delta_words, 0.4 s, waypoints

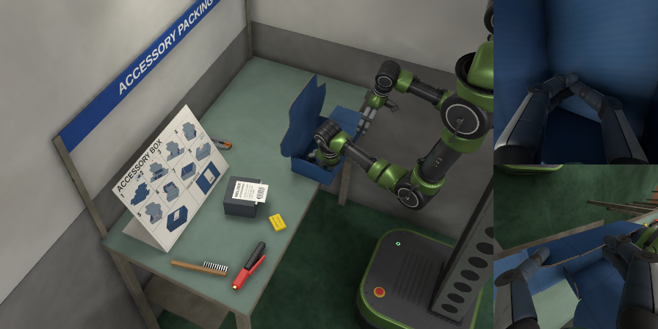R 375 1355 1316, -38 83 -41, -35 -54 -77, 80, tips 0 -49 145, 12 48 147, -12 48 147. L 184 1424 1204, -32 84 44, 68 53 -51, 0, tips 0 -1 143, 12 -5 148, -12 -8 145. Base. Camera 2259, -4 76 65, 100 5 0

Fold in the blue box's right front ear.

R left 58 down 7 near 9 tipaway 4 ccw 5 tipleft 20 open 1t500500500i500500500m500500500 L right 1 down 10 near 1 tipright 1t500501501i500507497m500505499 B500500500
